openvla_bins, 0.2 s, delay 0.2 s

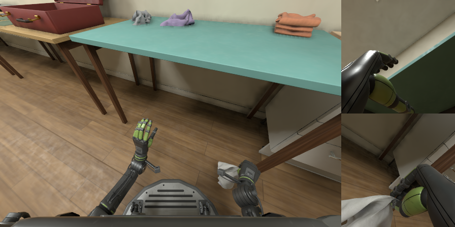R 383 293 616, 29 38 88, 60 -79 15, 0, tips 13 32 124, 22 47 125, 4 48 126, -13 47 122, -28 49 110. L -86 62 541, 40 -86 32, 14 40 90, 96, tips 15 10 124, 21 -104 125, 4 -104 125, -13 -105 122, -27 -99 105. Base. Head 0 48. Camera 973, 0 -67 -74

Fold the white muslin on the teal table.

128 128 128 128 128 128 0 128 128 128 128 128 128 128 128 128 128 128 128 128 128 128 128 128 128 128 128 128 255 128 128 128 128 128 128 128 128 128 128 128 128 128 128 128 130 132 106 128 128
